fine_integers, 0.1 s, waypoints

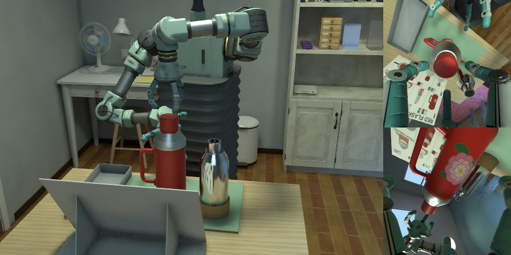R 423 35 185, 88 48 0, -48 88 0, 142, tips 0 -102 133, 88 51 134, -88 51 134. L 528 78 353, 0 0 -100, -96 29 0, 80, tips 0 48 147, 41 -24 146, -41 -24 147. Base. Camera 1710 600 778, -87 -33 -36, -35 94 -1
42290,3526,18547,-3980,15334,3933,14210,0,-10175,13288,8767,5106,13380,-8767,5105,13380,52831,7777,35258,18735,-25214,-18,7965,0,4771,14679,4134,-2413,14642,-4135,-2418,14659,0,0,0

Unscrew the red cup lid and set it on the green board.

47191,6818,13509,-3949,15306,3977,14210,0,-9192,14062,7960,4571,14007,-7963,4570,14006,52704,7665,34519,18502,-25379,-28,7954,0,4842,14690,4119,-2428,14655,-4116,-2431,14667,6,-39,-2
